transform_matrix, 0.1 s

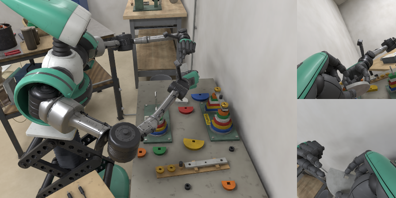R 559 148 1000, -24 93 -26, 97 26 1, 27, tips 16 18 124, 15 75 125, 6 45 63, -10 42 56, -22 42 51. L 558 220 1040, -15 -77 -62, -17 64 -75, 17, tips 15 -25 125, 16 -69 125, 7 -44 74, -10 -40 66, -21 -39 60. Base. Camera 423 -850 1531, -3 83 -56, 100 1 -5
right matrix: -0.076 0.967 -0.245 0.559 0.252 0.256 0.933 0.148 0.965 0.010 -0.263 1.000; gripper: 0.027; thumb: 0.016 0.018 0.124; index: 0.015 0.075 0.125; middle: 0.006 0.045 0.063; ring: -0.010 0.042 0.056; little: -0.022 0.042 0.051
left matrix: -0.974 -0.172 -0.150 0.558 0.006 0.639 -0.770 0.220 0.228 -0.750 -0.621 1.040; gripper: 0.017; thumb: 0.015 -0.025 0.125; index: 0.016 -0.069 0.125; middle: 0.007 -0.044 0.074; ring: -0.010 -0.040 0.066; little: -0.021 -0.039 0.060
base: 0.000 0.000 0.000

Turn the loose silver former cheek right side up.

right matrix: -0.076 0.966 -0.245 0.558 0.252 0.257 0.933 0.148 0.965 0.009 -0.263 1.000; gripper: 0.012; thumb: 0.016 0.033 0.121; index: 0.016 0.060 0.122; ring: -0.011 0.042 0.056
left matrix: -0.975 -0.160 -0.152 0.556 0.015 0.639 -0.769 0.211 0.220 -0.752 -0.621 1.033; gripper: 0.013; thumb: 0.015 -0.029 0.125; index: 0.016 -0.067 0.125; middle: 0.006 -0.044 0.074; ring: -0.010 -0.040 0.067; little: -0.021 -0.039 0.059
